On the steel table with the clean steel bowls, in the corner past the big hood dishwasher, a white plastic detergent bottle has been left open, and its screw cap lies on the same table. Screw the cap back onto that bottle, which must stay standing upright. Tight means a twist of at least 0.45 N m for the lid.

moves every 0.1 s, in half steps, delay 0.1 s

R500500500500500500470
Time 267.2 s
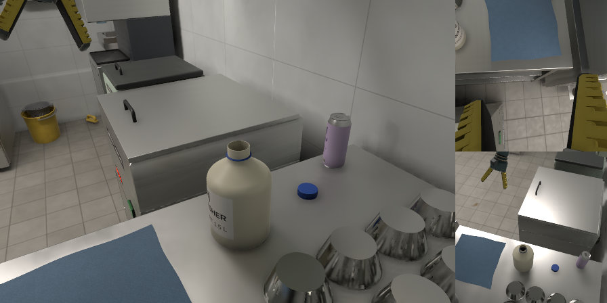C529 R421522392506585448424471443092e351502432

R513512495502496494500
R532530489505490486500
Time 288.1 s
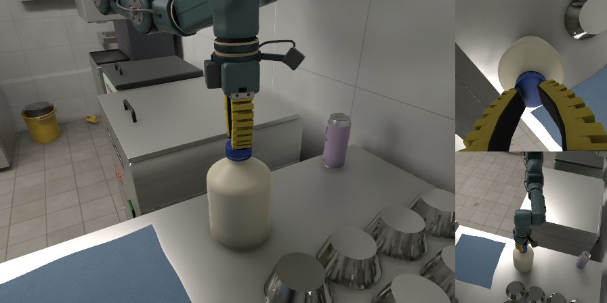C529 R502559368500600500517500401020e462514430

R494522508503500502500
R493532510506500502500
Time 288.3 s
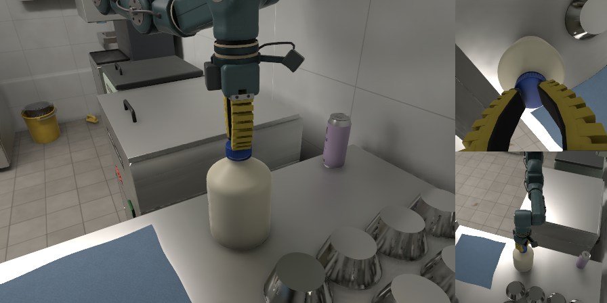C529 R502559368500600500517500401020e462514430

R489538512
R488538514505500503500
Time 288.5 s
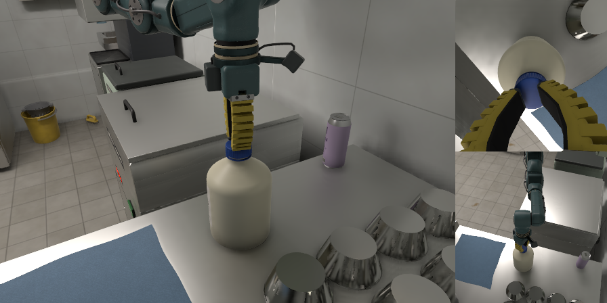C529 R502560368500600501517500401021e462514430

hold
hold
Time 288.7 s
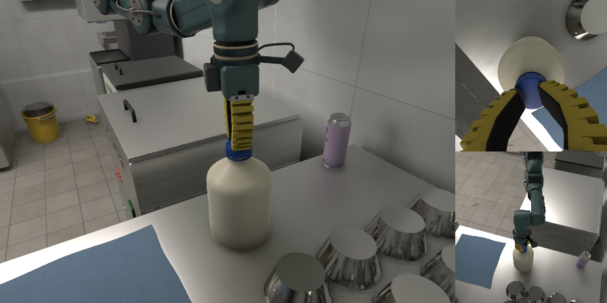C529 R502560368500600500517500401021e461514430

R488540514505514503500
R488542514507528505500
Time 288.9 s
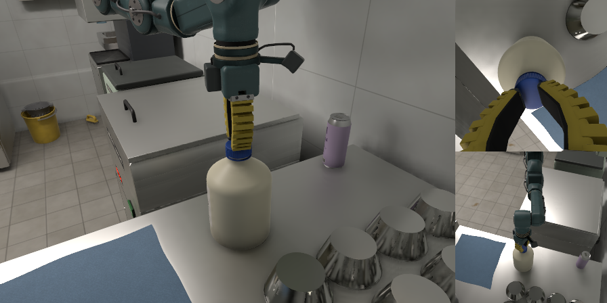C529 R502560368500600500514500401021e461514430

R487544515507538505500
R487544515505540503500
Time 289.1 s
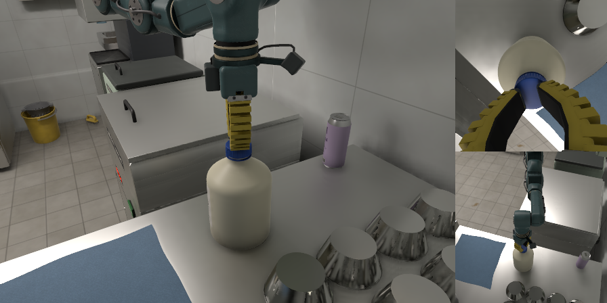C529 R502560368500600501505501400019e461514430

R488542516504542505500
R488542516505540506500
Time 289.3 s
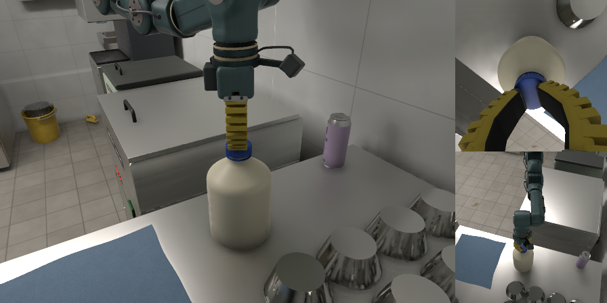C529 R502560368500600500487500401018e461514430

R490542515507528505500
hold
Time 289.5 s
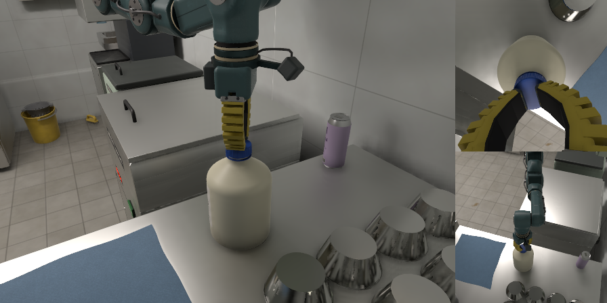C529 R502560368500600501477501403017e461514430

hold
hold
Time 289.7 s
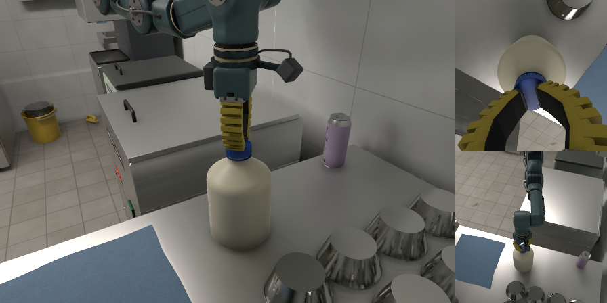C529 R502560368500600501477501403017e461514429

R495516507500502503500
R502496501497500500521
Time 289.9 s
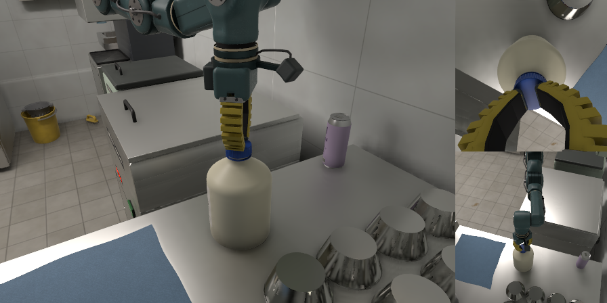C529 R502560368500600501476501403016e462514429

R503492500497486500500
R501494498498470499530
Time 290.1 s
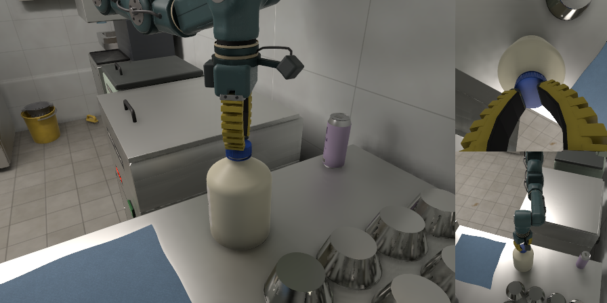C529 R502559368500600500480500402036e462514430

R501496498500462500500
R500500500500460500500
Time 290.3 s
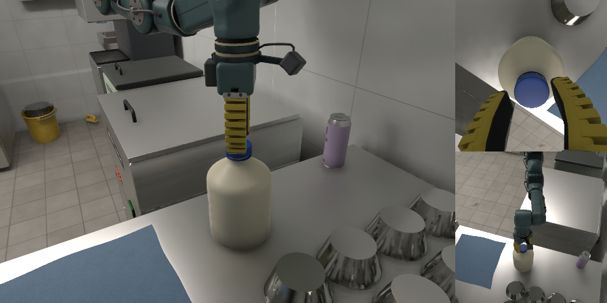C529 R502559368500600500494500400055e462513429

R500506500500460500500
R500514500500464500500
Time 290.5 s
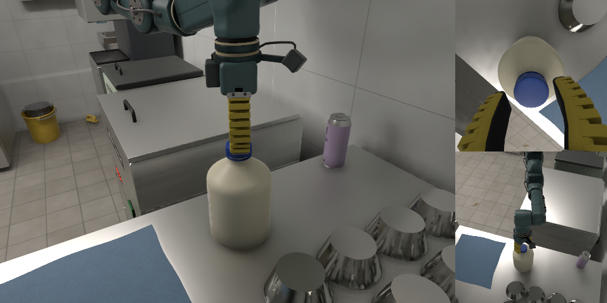C529 R503559368500600499506499400055e462513429

R500512500500478500500
hold
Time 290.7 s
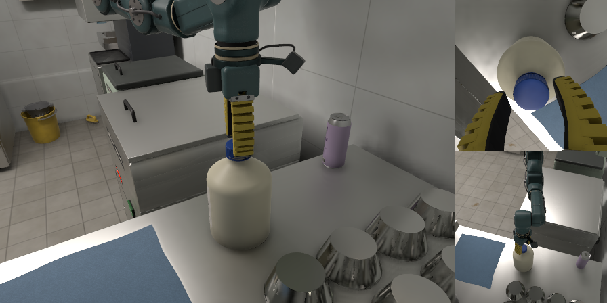C529 R503560368500600500518500402055e462514430

hold
R500500500500500500460
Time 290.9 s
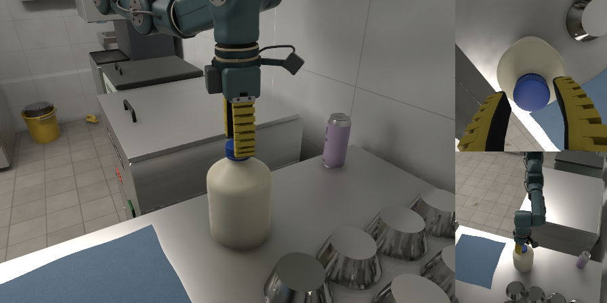C529 R503561368500600499519499402055e462514430

R500500500500500500460
R500500500500500500460
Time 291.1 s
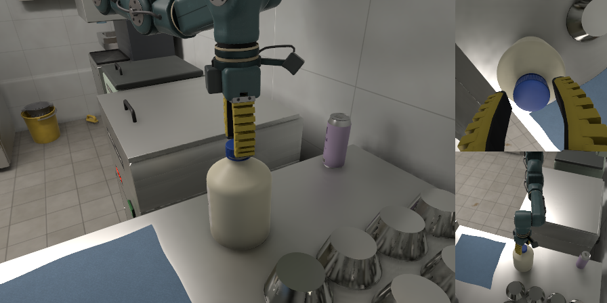C529 R503561368500600499520499402049e462514430

R500500500500500500460
R500502500500500500490
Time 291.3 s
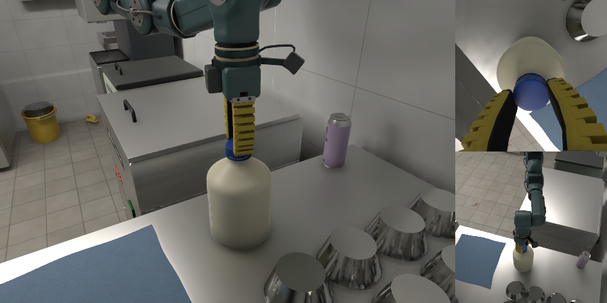C529 R503560368500600499519499402037e462514430

R500504500500500500490
R500504500500500500490
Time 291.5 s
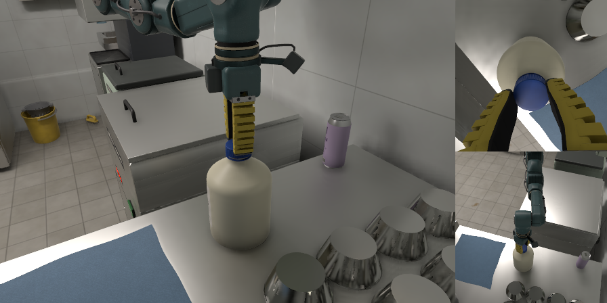C529 R503560368500600499520499402037e462514430

R500504500500500500490
R500506500500500500490
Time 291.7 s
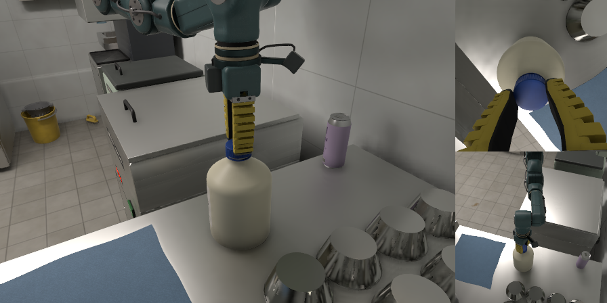C529 R503560368500600499520499402035e462514430

R498512503502500501490
R497520505502502501490
